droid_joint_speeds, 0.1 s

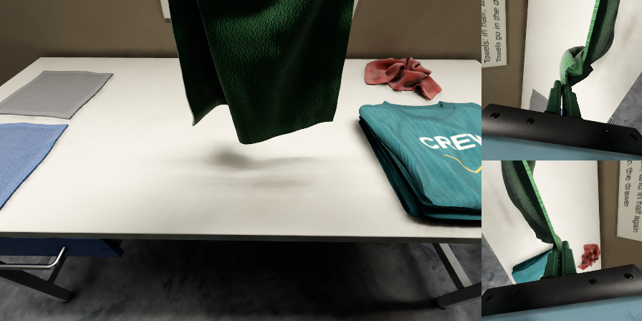R joints 157 28 -81 84 91 -99 -34, 577 -141 1192, 52 1 -85, 85 1 52, 3. L joints 153 18 -75 80 86 -104 -29, 574 79 1193, 53 0 -85, -85 0 -53, 5. Torso joints 315. Base. Head 0 48. Camera 221 0 1214, 67 0 -74, 0 -100 0

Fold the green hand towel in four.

[0.00, 0.04, 0.01, 0.04, 0.01, 0.00, 0.00, 1.00, 0.01, -0.04, 0.00, -0.01, 0.00, -0.01, 0.02, 1.00, 0.000, 0.000, 0.000, 0.00, 0.00, 0.00]
